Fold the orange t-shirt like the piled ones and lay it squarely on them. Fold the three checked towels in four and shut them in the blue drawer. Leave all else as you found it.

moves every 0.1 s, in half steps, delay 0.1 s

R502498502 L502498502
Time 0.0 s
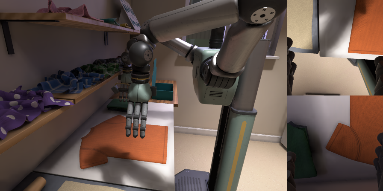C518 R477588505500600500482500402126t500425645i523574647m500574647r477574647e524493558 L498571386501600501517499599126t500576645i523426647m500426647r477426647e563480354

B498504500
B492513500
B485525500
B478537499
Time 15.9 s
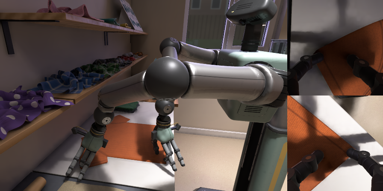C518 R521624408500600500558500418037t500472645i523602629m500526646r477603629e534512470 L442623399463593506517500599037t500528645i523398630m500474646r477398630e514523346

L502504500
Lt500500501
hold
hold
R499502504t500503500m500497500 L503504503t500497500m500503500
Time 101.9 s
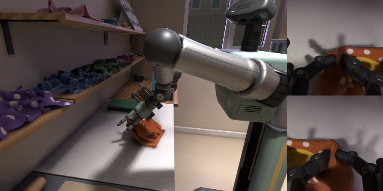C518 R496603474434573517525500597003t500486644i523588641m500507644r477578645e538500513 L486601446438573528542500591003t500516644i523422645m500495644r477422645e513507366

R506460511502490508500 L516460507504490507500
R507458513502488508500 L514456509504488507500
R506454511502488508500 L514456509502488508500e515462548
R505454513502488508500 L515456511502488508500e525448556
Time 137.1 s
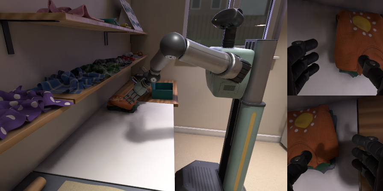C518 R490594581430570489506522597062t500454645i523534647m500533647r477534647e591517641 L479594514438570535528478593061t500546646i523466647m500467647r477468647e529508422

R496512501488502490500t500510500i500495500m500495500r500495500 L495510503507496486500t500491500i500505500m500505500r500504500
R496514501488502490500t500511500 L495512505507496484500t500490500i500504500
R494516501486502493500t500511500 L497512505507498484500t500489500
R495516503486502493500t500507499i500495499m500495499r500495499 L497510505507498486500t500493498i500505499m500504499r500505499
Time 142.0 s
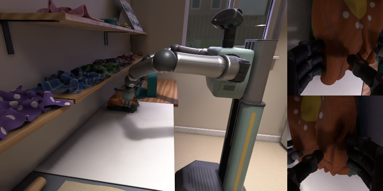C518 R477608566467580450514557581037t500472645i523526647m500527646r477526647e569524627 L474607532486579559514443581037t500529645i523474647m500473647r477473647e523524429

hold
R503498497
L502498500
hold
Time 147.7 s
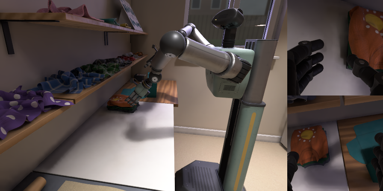C518 R511549580426564519525501597126t500428646i523571647m500572647r477571647e596482626 L481596508437573527517479596037t500529645i523474647m500473647r477473647e529506423

R518466545502508502500i500502500r500502500e544496515
R518464553500508502500e547512527
R519468559500506502500
R521470567500506502500
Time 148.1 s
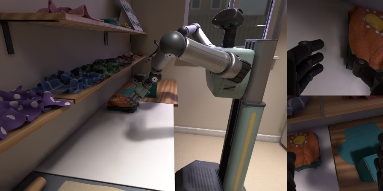C518 R514541591426563523530500595126t500425645i523574647m500574646r477574647e608482630 L481596508437573527517479596037t500529645i523474647m500473647r477473647e529507423

R520476573502508502500
R519478578502508502500
R519484576500506502500
R518490572500506502500
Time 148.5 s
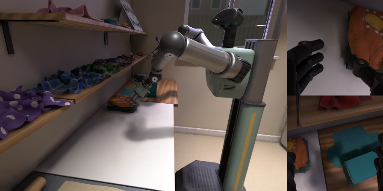C518 R518537607427562527535500594126t500424645i523574647m500574646r477574647e618491639 L481596508437573527517479596037t500529645i523474647m500473647r477473647e529506423

R515492558
R511494541502504500500
R506496519
hold
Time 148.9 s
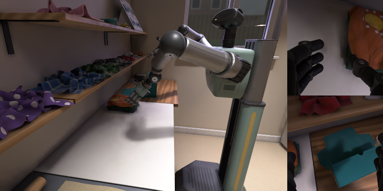C518 R520536619427562529537500593126t500424645i523574647m500574646r477574647e625502645 L481596509437573527517479596037t500529645i523474647m500473647r477473647e529506423

R501498496500500502500
R502498498
hold
hold
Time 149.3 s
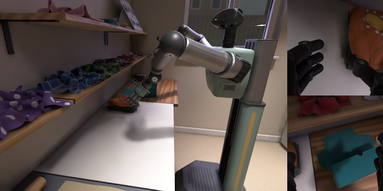C518 R520536619427561529537500593126t500424645i523574647m500574646r477574647e626502645 L481596508437573527517479596037t500529645i523474647m500473647r477473647e529506423

L502500498
Re496490501 Le496500501
Re496486501 Le495496503
R502500498e497484503 Le493492504
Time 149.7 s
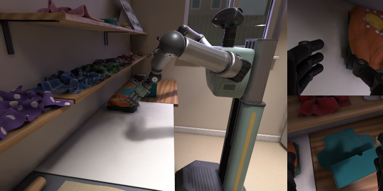C518 R520536619427561530537500593126t500424645i523574647m500574646r477574647e626502645 L481596508437573527517479596037t500529645i523474647m500473647r477473647e528506423

Re497484505 Le493492506
Re497480505 Le493490506
Re497478505 Le491488506
Re495476505 Le491486506
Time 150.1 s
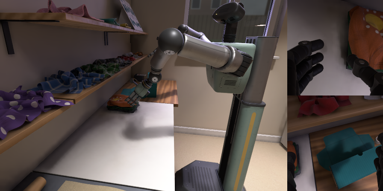C518 R520536619427561530538500593126t500424645i523574647m500574646r477574647e626498646 L481596509437573527517480596037t500529645i523474647m500473647r477473647e527504424

Re495474505 Le491486506
Re495476505 Le493488506
Re497476503 L503500497e493488506
Re497478503 Le495488505
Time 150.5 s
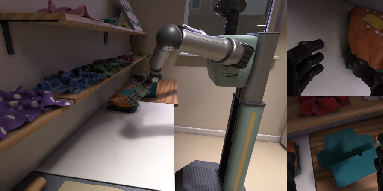C518 R520536619427561530538500593126t500424645i523574647m500574646r477574647e625493647 L481596508437573527517480596037t500529645i523474647m500473647r477473647e525501425

R502496498e497480503 Le495490505
Re497482503 L502496498e495492505
Le497492505
hold
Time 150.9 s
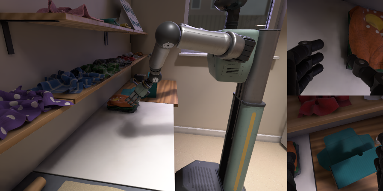C518 R520536619427561530537500593126t500424645i523574647m500574646r477574647e625489648 L481596508437573527517479596037t500529645i523474647m500473647r477473647e524498426

Re496494501 Le498500502
hold
hold
hold
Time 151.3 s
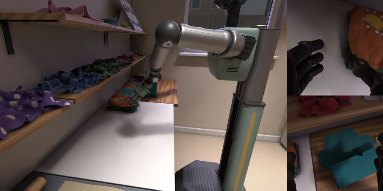C518 R520536619427561530538500593126t500424645i523574647m500574646r477574647e625488648 L481596508437573527517479596037t500529645i523474647m500473647r477473647e524497427

hold
R504496501497504497500t500502500i500497500m500497500r500497500 L503496495
R506498507495510495500t500505500i500495500m500494500r500495500 L505496493498500500500e501508494
R506502511492514492500 L506494490496500501500e499514494
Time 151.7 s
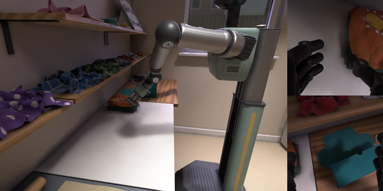C518 R521536620428563530539501592126t500426645i523572647m500572647r477572647e625487648 L481596508437573527517480596037t500529645i523474647m500473647r477473647e524497426

R509506514491518488500t500504500i500496500m500496500r500496500 L506494490494500501500e499512496
R510508518489522486500t500503500i500497500r500497500 L508492488492500502500e500504500
R509510521486524485500t500506502i500497501m500496501r500497501 L509492484492500500500
R509510521486526485500t500499500i500500499m500499500r500500499 L511492483492500500500
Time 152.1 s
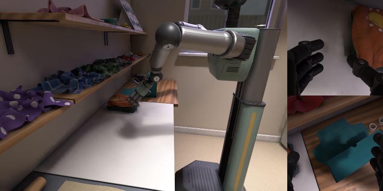C518 R522538624439571535553504585118t500431645i523567647m500567647r477567647e621482646 L482595506437574523517485597037t500529645i523474647m500473647r477473647e524499425

R509510521486526485500t500501500i500501500r500501500 L511490483492500500500
R509512521486524485500t500509502i500496501m500495501r500496501 L511492483492500500500
R507514521486524485500t500499499i500499500m500501500r500499500 L510492481492500502500
R506514519486526485500t500502500i500499500m500499500r500499500e470474484 L512490481492500502500
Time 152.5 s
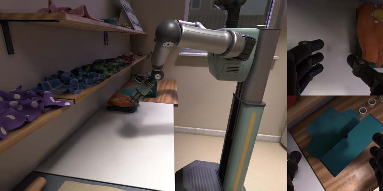C518 R524541629455582536568505573111t500435647i523565647m500564647r477565647e615478644 L484593502437575519517490598037t500529645i523474647m500473647r477473647e524497426

R506514517488524484500t500497498i500501499m500503499r500501499e469470482 L512490481492500500500
R504514518488524484500e468476483 L512492479492500500500
R504516518487526487500t500498499e468482483 L514492479492500500500
R504518518485526487500e470488486 L514492479494498499500
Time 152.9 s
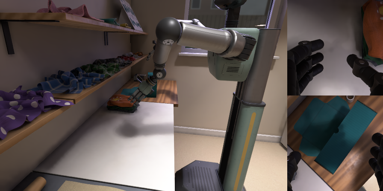C518 R525545634472590535581502558115t500433645i523565647m500566647r477565647e609473641 L487592498437576514518497598037t500529645i523474647m500473647r477473647e525494426

R504518518485524489500e471494490 L514490479496500499500
R503520516484524491500e476502495 L513490477498500498500
R503522516482526494500 L515490474497500497500
R503522516483526496500 L514492472
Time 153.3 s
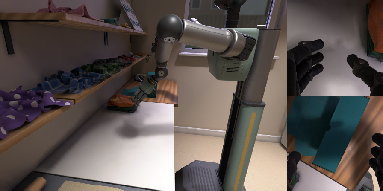C518 R525550638486595527591501541116t500433645i523566647m500566646r477566647e604471639 L490590493437577511517499598037t500529645i523474647m500473647r477473647e526492424

R501524516483526498500 L514490472499500496500
R501526514483526498500 L516490472499500494500
R501526514483528496500 L518490471
R499528515483528496500 L518490469499500496500
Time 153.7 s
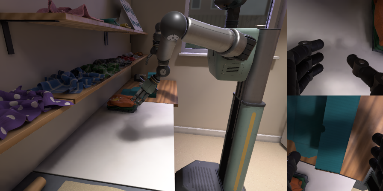C518 R526556641494598517598503522116t500433645i523566647m500566646r477566647e602475639 L493588488440579511517500598037t500529645i523474647m500473647r477473647e528490419

R499528513483524498500 L517490468499500496500
R498528511483522498500 L516492470499500496500
R500524510485522497500 L516492472499500496500
R500518508489518498500 L511492477
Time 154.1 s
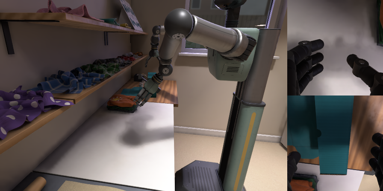C518 R525563644499600505600501503116t500433645i523566647m500566646r477566647e599479640 L496586482442581510518500598037t500529645i523474647m500473647r477473647e531489411

R501514504493512497500 L511494483
R502506502496506499500 L506498490
R502500500
hold
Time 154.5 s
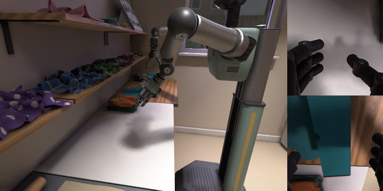C518 R525566646500600500600500495116t500433645i523566647m500566646r477566647e597481640 L498586479443581510518500598037t500529645i523474647m500473647r477473647e533489408

hold
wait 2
R502504498
R502512498
R502518498
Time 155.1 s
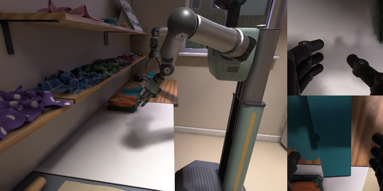C518 R525567646500600500600500495116t500433645i523566647m500566646r477566647e597481640 L498586479443581510517500598037t500529645i523474647m500473647r477473647e533489408

R502524498
R502530498
R502532498500498500500
R502532498e491508498
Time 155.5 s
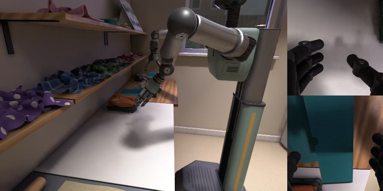C518 R525573646500600500600500495116t500433645i523566647m500566646r477566647e596483641 L498586479443581510518500598037t500529645i523474647m500473647r477473647e533489408

R502534498e491508498
R502532498
R504532499
R502530500
